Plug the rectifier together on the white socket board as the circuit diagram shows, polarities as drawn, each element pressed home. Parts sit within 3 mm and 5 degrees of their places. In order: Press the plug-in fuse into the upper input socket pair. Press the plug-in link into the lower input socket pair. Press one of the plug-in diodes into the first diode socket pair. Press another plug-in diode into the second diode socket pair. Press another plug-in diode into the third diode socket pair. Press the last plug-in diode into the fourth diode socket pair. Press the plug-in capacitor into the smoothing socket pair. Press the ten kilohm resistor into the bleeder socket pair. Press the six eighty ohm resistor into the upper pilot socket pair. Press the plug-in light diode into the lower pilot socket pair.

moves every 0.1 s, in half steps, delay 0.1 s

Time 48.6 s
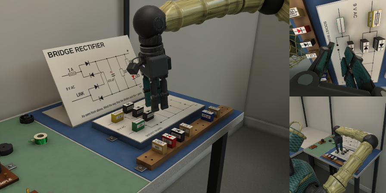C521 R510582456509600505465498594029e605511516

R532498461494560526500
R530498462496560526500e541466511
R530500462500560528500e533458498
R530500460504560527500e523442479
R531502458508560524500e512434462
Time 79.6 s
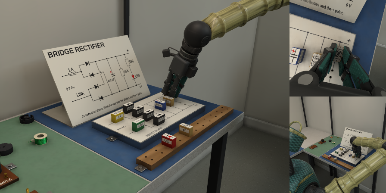C521 R525592508470592524564500577017e648503538

R500530500
R500534500
R500534500
R501532498
R501520498
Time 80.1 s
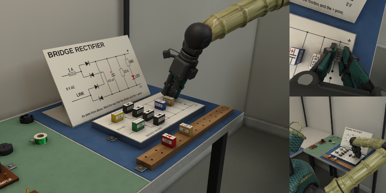C521 R525593508469592526564500577017e647503538

R500508500
R501500498
R501496498
R501494498
hold
hold
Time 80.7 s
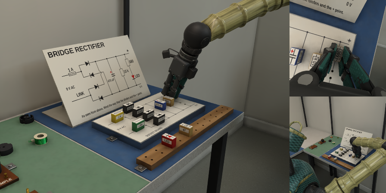C521 R525593508470592525564500577017e648503538

R501498498500500500500
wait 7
R501498498500500500512
R501496498
R501494498
R500496500498500499500
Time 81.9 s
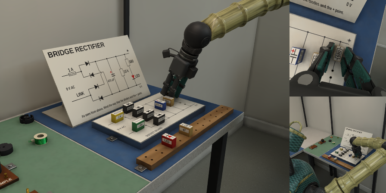C521 R525593507470592525564500577029e648503538

hold
R498498499
R499496497
R501490498
R500482500
